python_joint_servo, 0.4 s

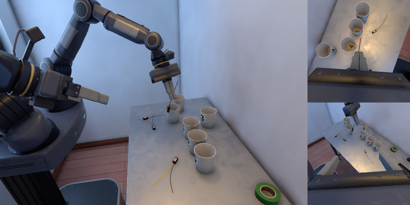R joints 36 -17 -6 120 40 63 63, 346 -311 332, 61 51 -62, 73 -66 17, 110. L joints -30 53 -12 71 13 44 119, 590 -78 193, 20 -41 -89, -96 -28 -9, 0. Torso joints 535. Camera 484 -724 511, 4 89 -46, 99 -10 -9
right.servo_j([0.635, -0.288, -0.105, 2.101, 0.705, 1.104, 1.100])
right.gripper.move(0.110)
left.servo_j([-0.526, 0.920, -0.206, 1.243, 0.226, 0.776, 2.072])
left.gripper.move(0.000)
torso.move(0.535)

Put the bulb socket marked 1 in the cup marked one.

right.servo_j([0.635, -0.289, -0.104, 2.101, 0.705, 1.103, 1.101])
left.servo_j([-0.385, 0.782, -0.175, 1.420, 0.353, 0.604, 2.056])
